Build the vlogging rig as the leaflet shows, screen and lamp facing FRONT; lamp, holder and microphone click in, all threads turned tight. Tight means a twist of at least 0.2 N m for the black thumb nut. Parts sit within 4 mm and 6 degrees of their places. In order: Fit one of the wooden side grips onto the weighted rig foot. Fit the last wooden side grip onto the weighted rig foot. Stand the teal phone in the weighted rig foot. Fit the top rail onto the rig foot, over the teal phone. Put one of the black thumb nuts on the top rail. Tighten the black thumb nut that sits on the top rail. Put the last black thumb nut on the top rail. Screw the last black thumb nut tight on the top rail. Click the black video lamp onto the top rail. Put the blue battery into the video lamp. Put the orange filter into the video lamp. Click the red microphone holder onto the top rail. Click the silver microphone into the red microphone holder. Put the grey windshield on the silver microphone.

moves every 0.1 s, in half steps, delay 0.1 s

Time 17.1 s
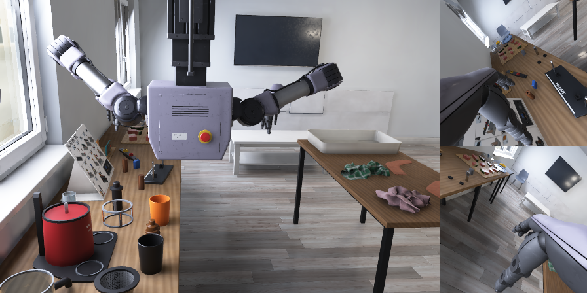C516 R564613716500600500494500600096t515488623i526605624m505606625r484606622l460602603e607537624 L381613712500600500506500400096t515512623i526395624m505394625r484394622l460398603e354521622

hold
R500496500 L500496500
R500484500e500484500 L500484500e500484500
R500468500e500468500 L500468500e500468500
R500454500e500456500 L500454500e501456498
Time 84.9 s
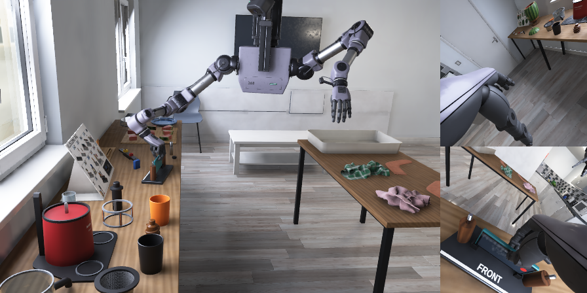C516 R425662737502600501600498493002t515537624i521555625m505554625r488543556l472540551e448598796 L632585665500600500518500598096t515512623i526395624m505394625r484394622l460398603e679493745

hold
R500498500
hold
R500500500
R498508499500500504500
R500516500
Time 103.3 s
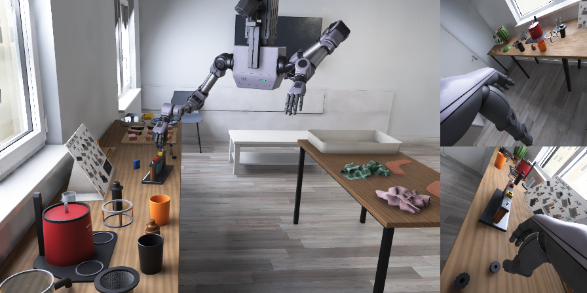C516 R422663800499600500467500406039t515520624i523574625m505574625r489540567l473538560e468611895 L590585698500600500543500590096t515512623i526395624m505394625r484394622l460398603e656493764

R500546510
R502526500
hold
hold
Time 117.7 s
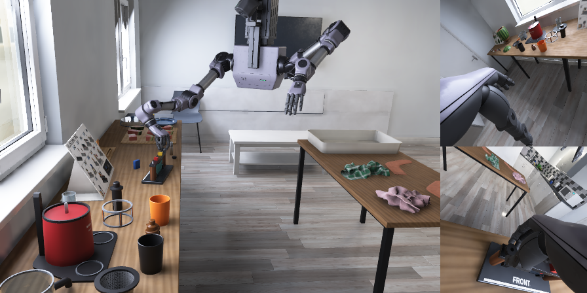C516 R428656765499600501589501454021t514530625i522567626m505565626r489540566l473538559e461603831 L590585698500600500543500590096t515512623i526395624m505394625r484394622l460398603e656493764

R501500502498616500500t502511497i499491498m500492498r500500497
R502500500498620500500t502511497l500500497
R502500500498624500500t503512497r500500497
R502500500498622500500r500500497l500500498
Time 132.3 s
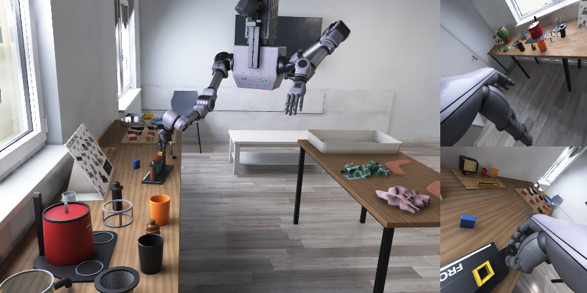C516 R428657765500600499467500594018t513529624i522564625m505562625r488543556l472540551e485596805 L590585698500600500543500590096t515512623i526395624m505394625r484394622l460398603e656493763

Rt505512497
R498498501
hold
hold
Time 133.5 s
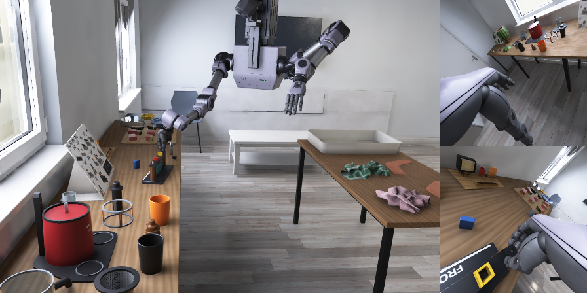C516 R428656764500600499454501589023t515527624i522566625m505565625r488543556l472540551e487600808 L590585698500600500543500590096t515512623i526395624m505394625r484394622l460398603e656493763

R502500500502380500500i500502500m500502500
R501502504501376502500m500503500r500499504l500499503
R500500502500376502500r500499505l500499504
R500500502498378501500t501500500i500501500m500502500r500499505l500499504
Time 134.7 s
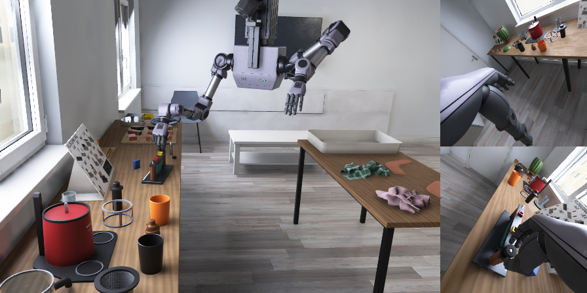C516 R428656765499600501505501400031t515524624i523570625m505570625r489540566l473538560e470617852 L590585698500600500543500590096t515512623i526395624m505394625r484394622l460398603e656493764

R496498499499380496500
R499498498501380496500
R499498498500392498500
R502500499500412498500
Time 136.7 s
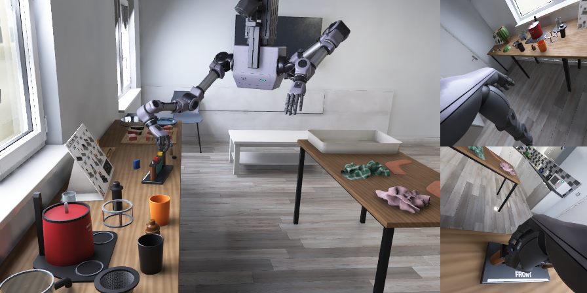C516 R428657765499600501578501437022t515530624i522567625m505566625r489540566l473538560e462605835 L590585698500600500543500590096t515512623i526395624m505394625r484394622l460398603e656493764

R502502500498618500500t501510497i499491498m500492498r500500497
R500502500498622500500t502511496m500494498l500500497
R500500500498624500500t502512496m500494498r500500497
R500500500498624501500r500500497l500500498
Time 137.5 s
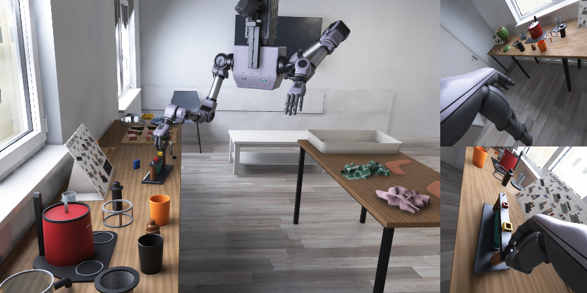C516 R428657765501600500425501434019t515529624i522564625m505563625r489540559l473538555e491624847 L590585698500600500543500590096t515512623i526395624m505394625r484394622l460398603e656493763

R499500498501622502500
R499500498501624502500
R499500498501624502500t502513497m500497499r500501498l500501498
R499500498504620501500
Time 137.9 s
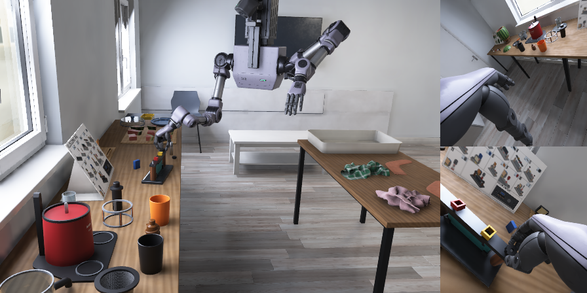C516 R428657765501600499401501515019t514528624i522564625m505562625r488541557l473539553e497619829 L590585698500600500543500590096t515512623i526395624m505394625r484394622l460398603e656493763

R499500498504624501500
R496500499502624500500
R498500500502610500500
R496498499502598500500
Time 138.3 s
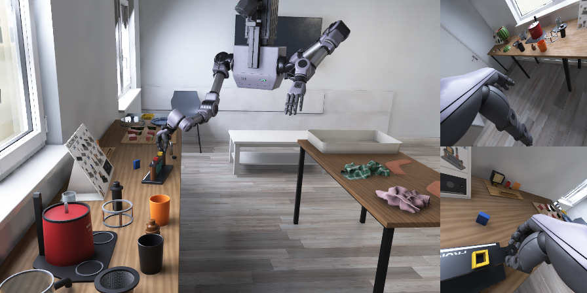C516 R428657764500600499446501584019t514529624i522564625m505563625r488542556l472540551e489603810 L590585698500600500543500590096t515512623i526395624m505394625r484394622l460398603e656493763

R498498500502586500500t504514496i500495499m500495498r500501500l500501499
R498498501502554500500
hold
R498500501500504498500
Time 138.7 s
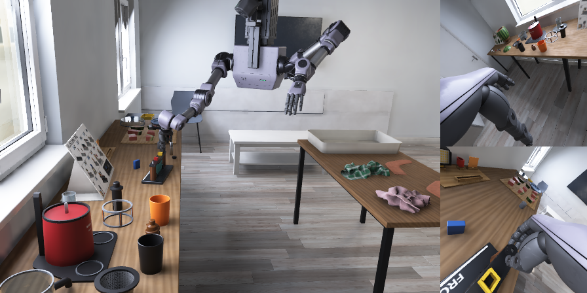C516 R428657764500600500484500599019t514529624i522564625m505564625r488543556l472541551e481589801 L590585698500600500543500590096t515512623i526395624m505394625r484394622l460398603e656493763

Rt504512497
hold
Rt503509498i500496499m500496499
R498498501500498500500t500503500i500499500m500499500
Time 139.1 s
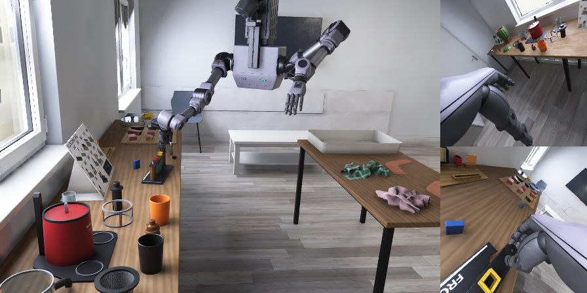C516 R428657764501600500484500599019t515529624i522564625m505563625r488543556l472541551e481588800 L590585698500600500543500590096t515512623i526395624m505394625r484394622l460398603e656493763

R498498501500496500500t499500500i500501500m500501500
R498500501502492500500t499500500
R498500501502486500500t500500499i500501500m500501500
R500498500500456500500t501500500i500502500m500501500
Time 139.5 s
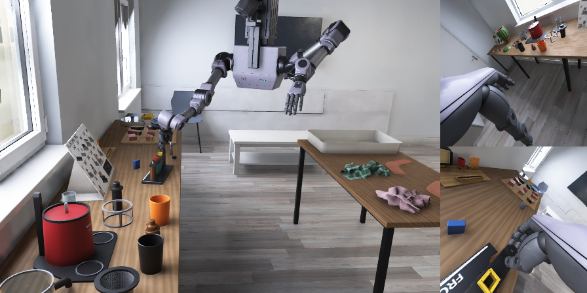C516 R428657764500600500480500598023t513527625i522565625m505565625r488543556l472541551e481589801 L590585698500600500543500590096t515512623i526395624m505394625r484394622l460398603e656493763

R500494500498424500500t501498500i500504500m500503500
R503496503500400500500t501497500m500504500
R500496500500388502500
R502500500500382502500i500501500r500498504l500498504
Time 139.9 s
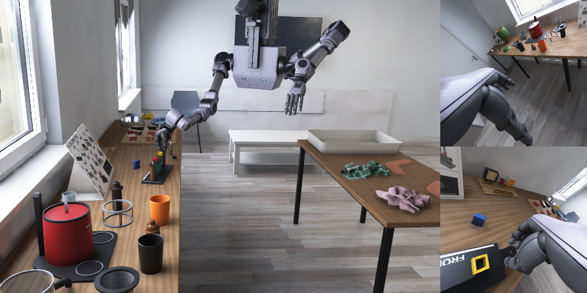C516 R428656764501600500423501564029t515525624i522569625m505569625r488543556l472541550e492609816 L590585698500600500543500590096t515512623i526395624m505394625r484394622l460398603e656493764

R501500502500378502500m500501500r500497506l501497505
R500500502500378502500r500498508l501498506
R498500501500376502500l500499505
R500500500498378500500r500500504l500500504
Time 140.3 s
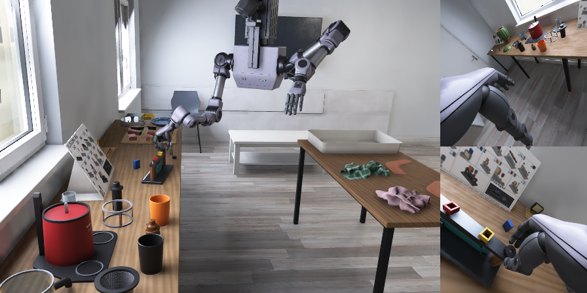C516 R428656765500600501402501483030t515524624i522569625m505570625r489540564l473538557e497622835 L590585698500600500543500590096t515512623i526395624m505394625r484394622l460398603e656493764

R500498500498376500500
R498498500498376500500
R498498500498376500500
R500498500498376500500
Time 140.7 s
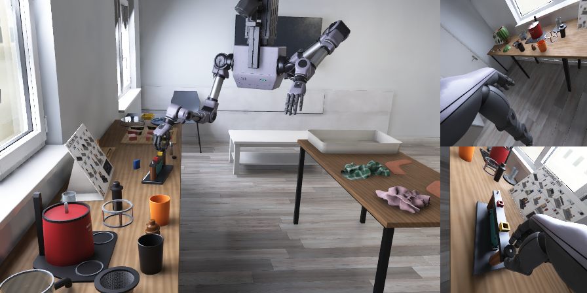C516 R428656765500600502451501413030t515524624i522569625m505570625r489540566l473538559e485623851 L590585698500600500543500590096t515512623i526395624m505394625r484394622l460398603e656493764

R500498500498376500500
R498498500499378498500
R497498497499378496500
R499496498499378496500
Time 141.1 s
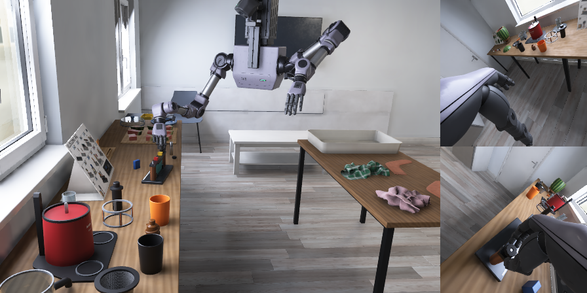C516 R428656765499600501525502403030t515524624i522569625m505570625r489540566l473538559e471617852 L590585698500600500543500590096t515512623i526395624m505394625r484394622l460398603e656493764

R499496498499378498500
R498498500499392498500
R500500498499412498500
R500502498500428498500
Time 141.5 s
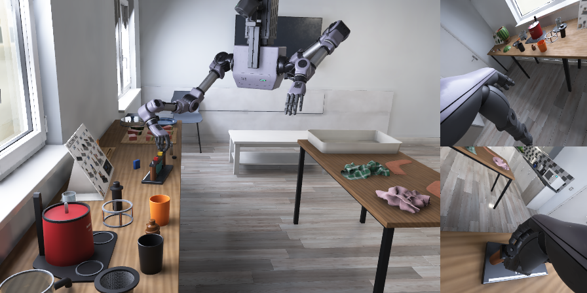C516 R427656765499600499591500458030t515524624i522569625m505570625r489540566l473538559e461600828 L590585698500600500543500590096t515512623i526395624m505394625r484394622l460398603e656493763

R500504498502436499500
R502500499502452499500
hold
R501500502502494500500
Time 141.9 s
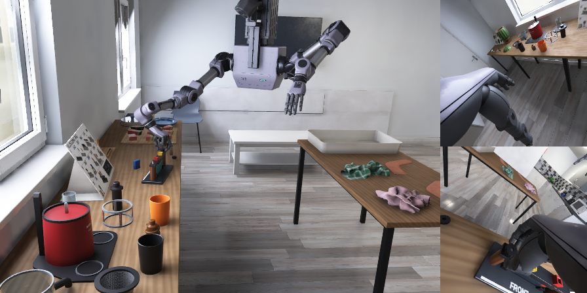C516 R428657765500600500599500489030t515524624i522569625m505570625r489540566l473538559e460588815 L590585698500600500543500590096t515512623i526395624m505394625r484394622l460398603e656493763

hold
hold
hold
R500500500500502500500t500503500i500496500m500496500
R500500500500504500500t500504500i500495500m500495500
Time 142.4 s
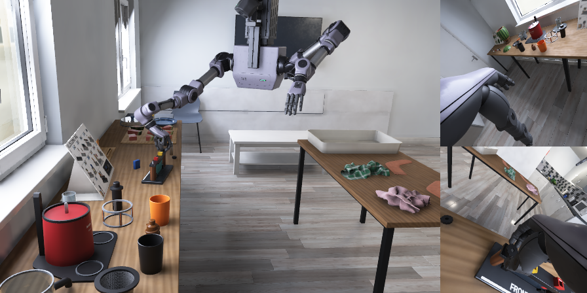C516 R428657765500600500599500490030t515524624i522569625m505570625r489540566l473538559e460587814 L590585698500600500543500590096t515512623i526395624m505394625r484394622l460398603e656493763

R500500500500506500500t500504500i500495500m500495500
R500500500500514500500t500504500m500495500
R498500500500540500500t500504500i500501500m500500499
R498502501500564500500t500504500
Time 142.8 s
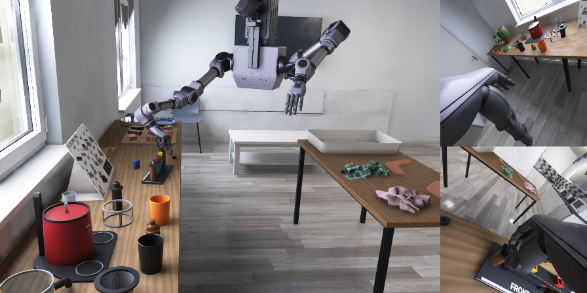C516 R428657765500600500598500481022t515528624i522566626m505565626r489540566l473538559e461593819 L590585698500600500543500590096t515512623i526395624m505394625r484394622l460398603e656493763

R499502504500580500500t501502499i500496499m500498499
R501502502498598500500t501505498i499492498m500494499r500500498l500500498
R502500500498614500500t502510497i499489498m500491498r500500497
R502500500498622500500t502511497i499491498m500493498l500500497
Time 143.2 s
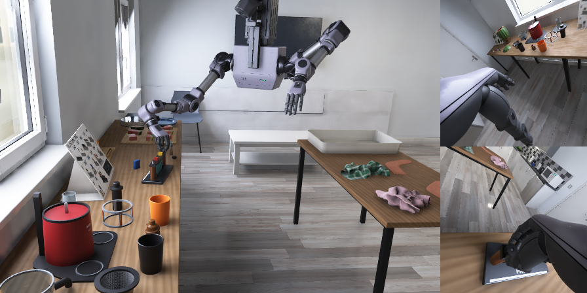C516 R428657765500600501568501427020t514530624i522565625m505564625r489540565l473538558e464610842 L590585698500600500543500590096t515512623i526395624m505394625r484394622l460398603e656493764

R500500500498622500500i499493498m500495498r500500497
R500500500498624501500r500500497l500500498
R500500500498622501500l500500498
R500500500500622502500r500500497l500500498
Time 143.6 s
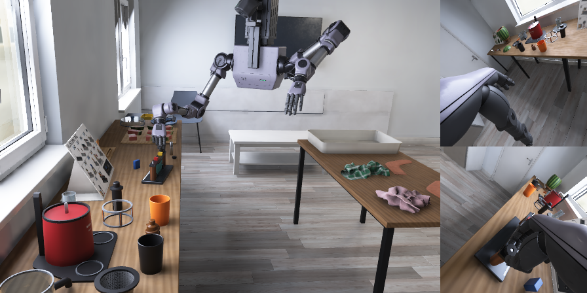C516 R428657765500600501498501400019t515530624i522564625m505563625r489540561l473538556e473618853 L590585698500600500543500590096t515512623i526395624m505394625r484394622l460398603e656493764

R500500498500622502500
R500500498500624502500r500501497l500501498
R499500498501622502500
R499500498501622502500
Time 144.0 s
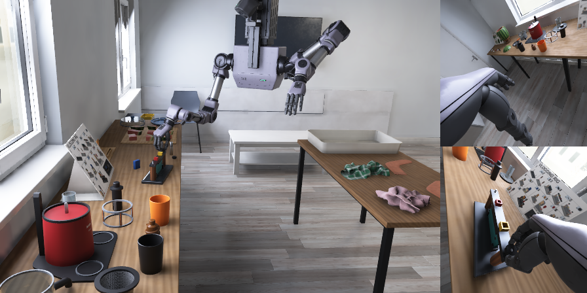C516 R428657765501600499416501446019t515530624i522564625m505562625r488541558l473538553e495623842 L590585698500600500543500590096t515512623i526395624m505394625r484394622l460398603e656493763

R499500498501624502500r500501499l500501498
R499498498501624502500
R499498498504622501500
R497498497504624501500t502512497r500501499l500501499
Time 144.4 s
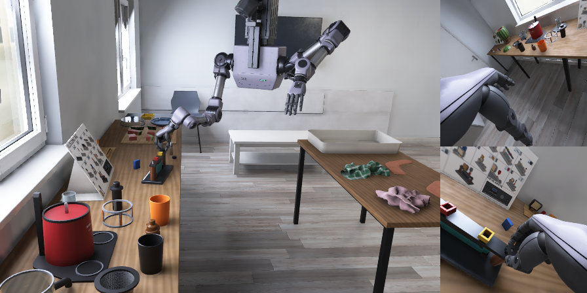C516 R428657765501600499405501530019t514529624i522564625m505562624r488542556l472539551e496615823 L590585698500600500543500590096t515512623i526395624m505394625r484394622l460398603e656493763

R497498497502622500500
R496498499502608500500
R496498499502594500500
R498498500502580500500
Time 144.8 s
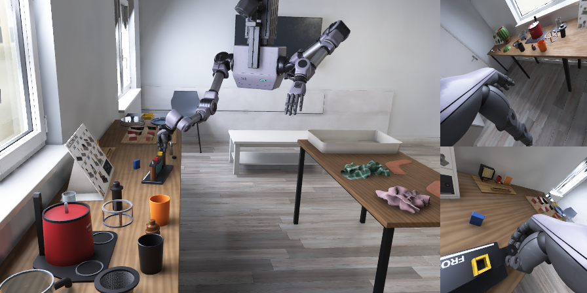C516 R428657765500600499449501586019t513529624i522564625m505562625r488543556l472540551e488602809 L590585698500600500543500590096t515512623i526395624m505394625r484394622l460398603e656493763

R498496501502546500500
hold
R498498501500502498500t505512497
hold
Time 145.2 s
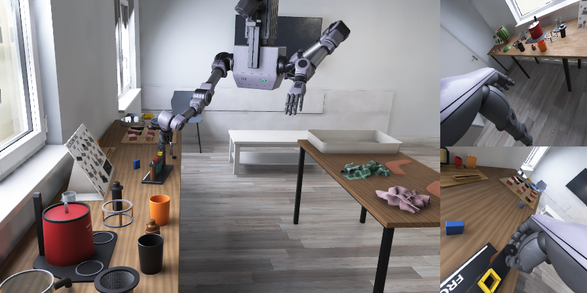C516 R428657765500600500484500599019t514529624i522564625m505563625r488543556l472540550e481588801 L590585698500600500543500590096t515512623i526395624m505394625r484394622l460398603e656493764

R496498501500500500500
Rt502508498i500496499m500497499
R496498501500498500500t500502500i500499500m500499500
R496498501500494500500t499500500i500501500m500501500
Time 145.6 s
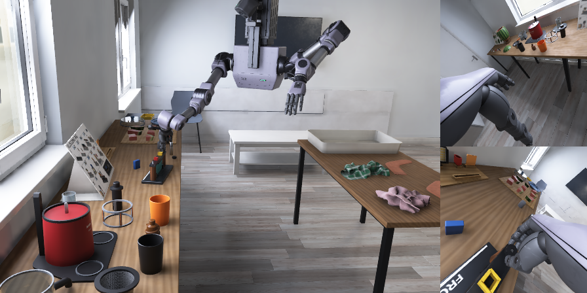C516 R428657765500600500484500599019t514529624i522564625m505562625r488543556l472540550e481589801 L590585698500600500543500590096t515512623i526395624m505394625r484394622l460398603e656493764

R498498501500492500500t500499500
R498498500502480500500i500501500m500501500
R499496498500448500500t501500500i500502500m500501500
R500494498500418500500t501497500i500504500m500504500
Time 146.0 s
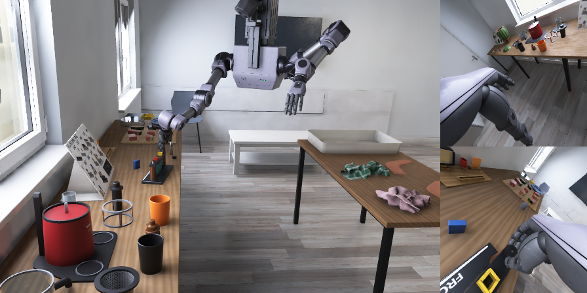C516 R428657764500600500472500596023t514527624i522565625m505564625r488543556l472540550e484596805 L590585698500600500543500590096t515512623i526395624m505394625r484394622l460398603e656493763

R501496502500398502500t500497500m500504499
R502496500500388502500
R503500503500382500500t500499500i500501500m500502500r500498504l500498504
R500500502500382500500t501500500i500501500r500497506l501497505
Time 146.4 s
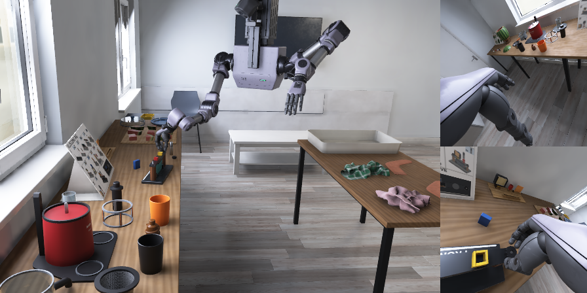C516 R428656764501600500415501552029t514524624i522569625m505569624r488543556l472540551e495614822 L590585698500600500543500590096t515512623i526395624m505394625r484394622l460398603e656493764

R498500501500382502500m500501501r500498508l501498506
R500500500500382502500l500499505
R502500500498382501500r500500504l500500504
R500498500498382500500
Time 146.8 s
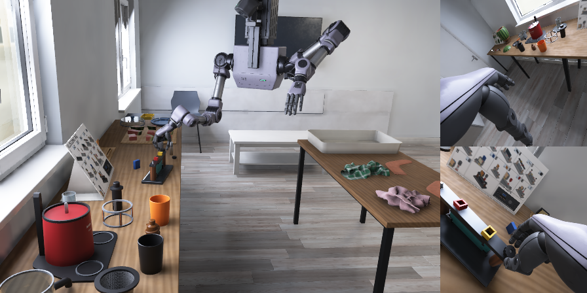C516 R428656765500600501405501470030t515524624i522570625m505570625r489540564l473537558e496623840 L590585698500600500543500590096t515512623i526395624m505394625r484394622l460398603e656493764

R498498500498382500500r500500502
R498500500498380500500
R500502500498380500500
R500506500499384498500
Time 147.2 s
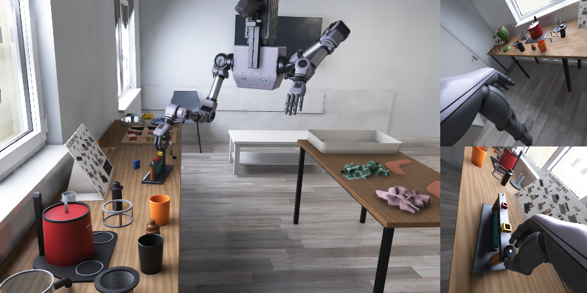C516 R428656765500600501450501413030t515524624i522570625m505570625r489540566l473538559e485623851 L590585698500600500543500590096t515512623i526395624m505394625r484394622l460398603e656493764

R498504500497422497500
R498500500497464497500
R502500500499492498500
hold
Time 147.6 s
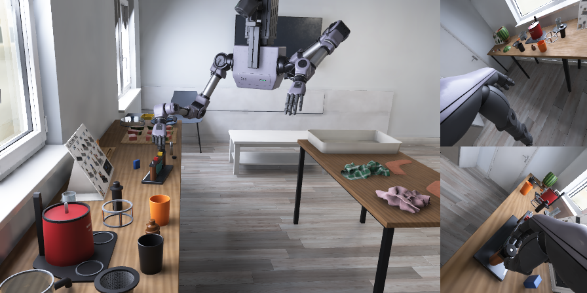C516 R428657765500600500505500400030t515524624i522570625m505570625r489540566l473538559e472618853 L590585698500600500543500590096t515512623i526395624m505394625r484394622l460398603e656493763

R498500500t500501500m500499500
R500502500500502500500t500504500i500496500m500495500
R502500499500504500500t500505500m500495500
R504500499500506500500i500496500m500495500
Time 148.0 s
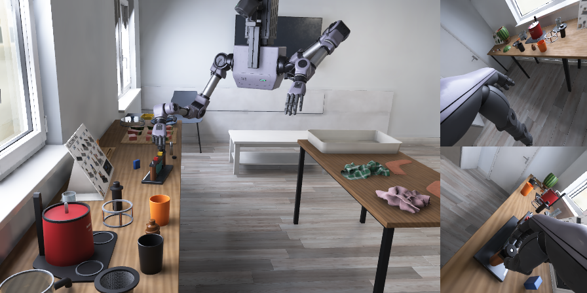C516 R428657765500600500505500400026t515526624i522568625m505567625r489540566l473538559e472618853 L590585698500600500543500590096t515512623i526395624m505394625r484394622l460398603e656493763

R502500499500512500500t500504500i500495500m500495500
R500500498500546500500t500499500m500495500
R500502498500590500500i500495500m500500499
R502502500500614500500t501506499i500499500m500498499
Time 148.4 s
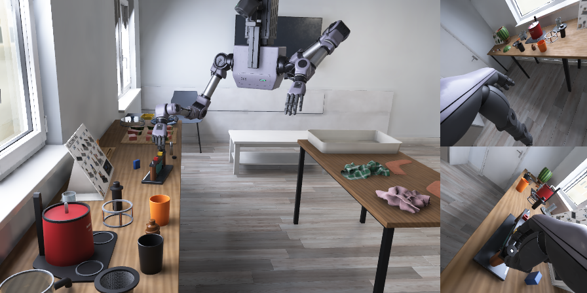C516 R428657765500600500489500401021t515527625i522564626m505564626r489540566l473538559e476620854 L590585698500600500543500590096t515512623i526395624m505394625r484394622l460398603e656493763

R501502502502622500500t501512497i500498499m500496498r500500497l500500498
R500502502502622500500t501515496i500495498m500492497
R500500500501620502500t501512497i499493498r500500497l500500497
R500500500501584502500m500491497r500500497
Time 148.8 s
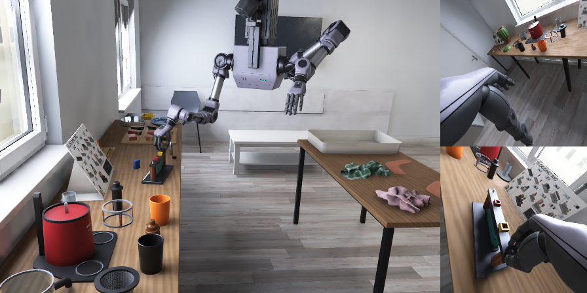C516 R429657764501600499413501451019t515530624i522564625m505565626r489540563l473538557e496623841 L590585698500600500543500590096t515512623i526395624m505394625r484394622l460398603e656493763

R500500502501538502500t501510497r500500497l500500498
Rl500500498
Rt501511497m500492497r500500497l500500498
Rt500513496i499493497m500491496l500501498
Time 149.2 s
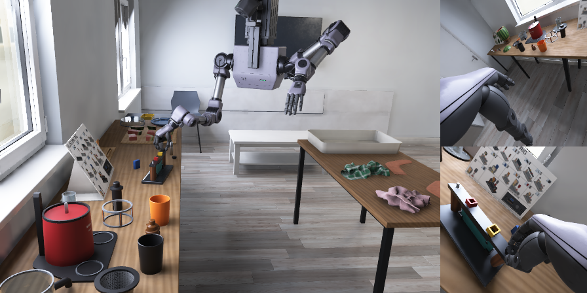C516 R428657764500600499403500476019t515530624i522563625m505564626r489540560l473538555e498622837 L590585698500600500543500590096t515512623i526395624m505394625r484394622l460398603e656493763

Rt502525491i499487495m500486494r500501498l500501498
Rt504537483i498480492m500479490
R501500502502502500500t504538482m500479489r500501499l500501498
R500500502502504500500i498480492m500478489r500501498
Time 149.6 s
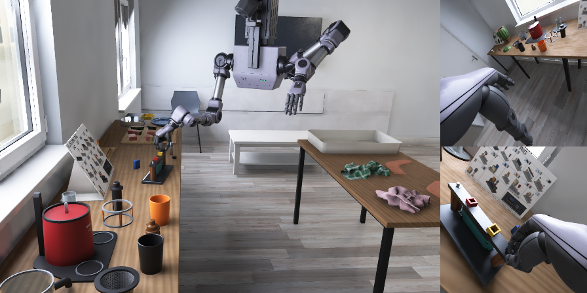C516 R428657764500600500403499476017t515531624i522563625m505564625r488541558l473539553e498622837 L590585698500600500543500590096t515512623i526395624m505394625r484394622l460398603e656493764

R500500502500508498500l500501499
R500500502500512498500r500501499l500501499
R500500502500524500500
R500500502502536500500
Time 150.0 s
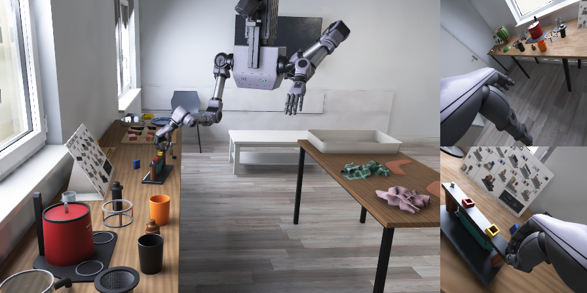C516 R428657764500600499401500486017t514531624i522562625m505564625r488542556l472540551e498622835 L590585698500600500543500590096t515512623i526395624m505394625r484394622l460398603e656493763

R500500502502546500500
R500500502500548500500
R501500502500548500500t506536483m500479490r500501499
R501500502500548498500t505533486i499483494m500481491
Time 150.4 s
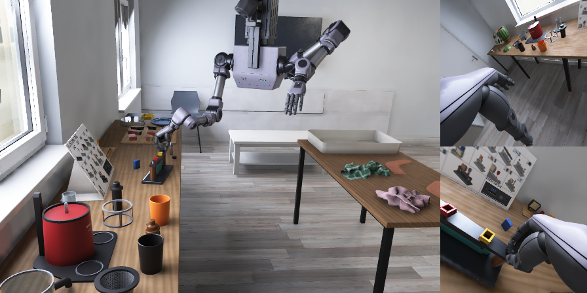C516 R428657764499600499401500515017t514531624i522562625m505564625r488542556l472540551e498619829 L590585698500600500543500590096t515512623i526395624m505394625r484394622l460398603e656493763

R501500502502534499500t505532486
Rt506536483i498481492m500479489
Rt506538482i498480492m500478489
hold
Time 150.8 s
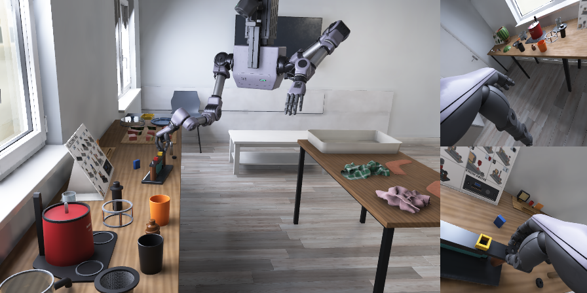C516 R428657764500600500406500534017t514531624i522563625m505564625r488543555l472540551e497616824 L590585698500600500543500590096t515512623i526395624m505394625r484394622l460398603e656493763

R501500502500502500500
R501500504500518500500
R501500502500540498500
R501500502500554498500
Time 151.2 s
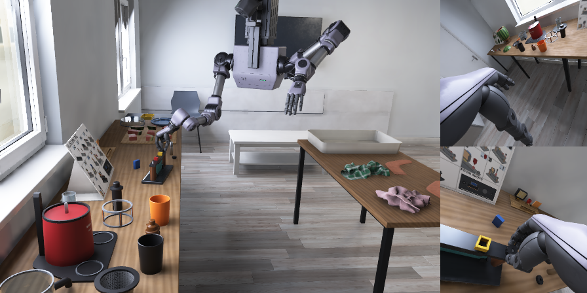C516 R428657764499600500409499542017t514531624i522563625m505564625r488543555l472540551e497615823 L590585698500600500543500590096t515512623i526395624m505394625r484394622l460398603e656493764

R501500502500558498500
R501500504500540498500
R503498505502518499500
hold
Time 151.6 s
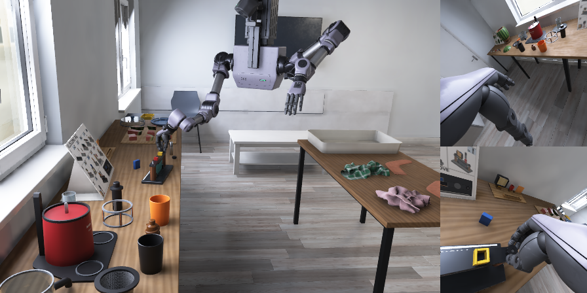C516 R428657764500600500427500569017t513531624i522562625m505564625r488543555l472540551e492609815 L590585698500600500543500590096t515512623i526395624m505394625r484394622l460398603e656493763

R503500503t508538482
hold
hold
R503500503500522500500
